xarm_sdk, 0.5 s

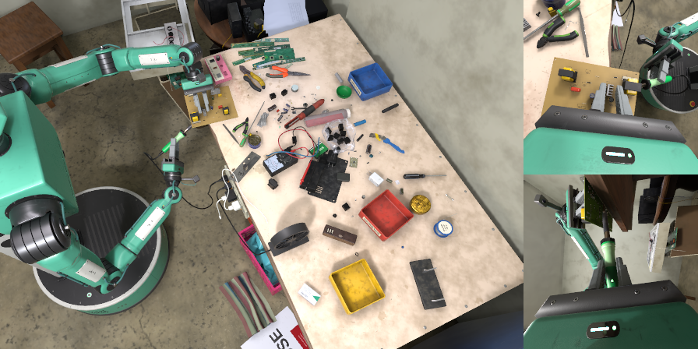R 491 91 685, 42 84 33, 26 24 -94, 21. L 637 129 773, -8 -55 -83, -99 15 0, 19. Base. Camera 462 -754 1997, 19 39 -90, 91 -42 1
right.set_servo_cartesian([491.1, 90.6, 684.8, -70.5, -7.0, -29.2])
right.set_gripper_position(163)
left.set_servo_cartesian([637.4, 128.6, 772.7, 179.9, -33.7, -98.5])
left.set_gripper_position(144)
base.move(0.0, 0.0, 0.0)

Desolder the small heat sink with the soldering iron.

right.set_servo_cartesian([495.9, 92.0, 685.9, -70.5, -7.0, -29.2])
right.set_gripper_position(0)
left.set_servo_cartesian([636.9, 125.2, 767.6, 179.9, -33.7, -98.4])
left.set_gripper_position(67)
base.move(0.0, -0.1, 0.0)
